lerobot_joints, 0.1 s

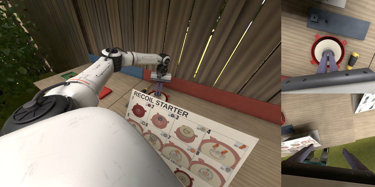R joints 138 29 -108 89 -50 98 -123, 418 -138 364, 0 0 -100, 0 -100 0, 128. L joints 94 52 -104 63 -83 82 -127, 548 438 68, -2 1 -100, -67 74 2, 9. Torso joints 378. Base. Head 54 39. Camera 120 69 518, 45 63 -63, 81 -59 0
{"right_j1.pos": 137.6, "right_j2.pos": 29.3, "right_j3.pos": -107.6, "right_j4.pos": 89.3, "right_j5.pos": -49.5, "right_j6.pos": 98.4, "right_j7.pos": -123.4, "right_grip.pos": 100, "left_j1.pos": 93.8, "left_j2.pos": 51.6, "left_j3.pos": -104.4, "left_j4.pos": 63.2, "left_j5.pos": -82.9, "left_j6.pos": 81.9, "left_j7.pos": -126.8, "left_grip.pos": 7, "t1.pos": 378.4, "forward.pos": 0.0, "left.pos": 0.0, "turn_left.pos": 0.0, "pan.pos": 54.1, "tilt.pos": 39.2}

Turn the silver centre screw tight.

{"right_j1.pos": 137.5, "right_j2.pos": 29.2, "right_j3.pos": -107.6, "right_j4.pos": 89.2, "right_j5.pos": -49.5, "right_j6.pos": 98.5, "right_j7.pos": -123.5, "right_grip.pos": 100, "left_j1.pos": 93.0, "left_j2.pos": 51.3, "left_j3.pos": -103.8, "left_j4.pos": 62.5, "left_j5.pos": -82.9, "left_j6.pos": 82.0, "left_j7.pos": -137.7, "left_grip.pos": 0, "t1.pos": 378.2, "forward.pos": -0.2, "left.pos": 0.0, "turn_left.pos": 0.0, "pan.pos": 54.1, "tilt.pos": 39.2}
